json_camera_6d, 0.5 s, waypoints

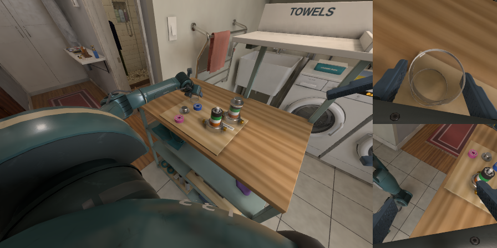R 267 -3 199, -72 25 64, 11 -88 46, 110. L 54 -188 774, 34 7 94, 89 31 -35, 74. Base. Camera 438, 0 -74 -68
{"right": {"position": [0.267, -0.003, 0.199], "rotation": [-0.683, -0.402, -0.610, 0.105, -0.881, 0.461], "gripper": 0.110}, "left": {"position": [0.054, -0.188, 0.774], "rotation": [0.313, -0.949, -0.047, 0.886, 0.310, -0.345], "gripper": 0.074}, "base": [0.000, 0.000, 0.000]}

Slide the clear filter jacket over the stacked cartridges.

{"right": {"position": [0.267, -0.003, 0.199], "rotation": [-0.683, -0.402, -0.610, 0.106, -0.881, 0.462], "gripper": 0.110}, "left": {"position": [0.054, -0.188, 0.774], "rotation": [0.313, -0.949, -0.047, 0.886, 0.309, -0.345], "gripper": 0.065}, "base": [0.000, 0.000, 0.000]}
